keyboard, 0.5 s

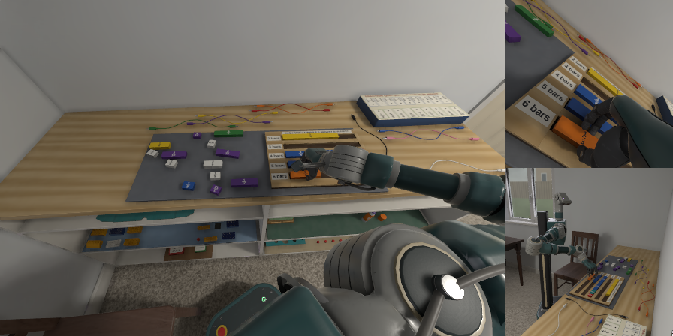R 182 502 368, -1 100 6, -6 -6 100, 21, tips 14 29 124, 24 65 125, 6 65 126, -10 42 56, -22 42 51. Base. Head -32 52. Camera 539, 0 79 61, 100 0 0

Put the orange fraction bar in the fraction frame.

> a1 f1 z6 thumb -1 -19 4 index 1 10 1 middle 0 13 2 ring 0 -2 0
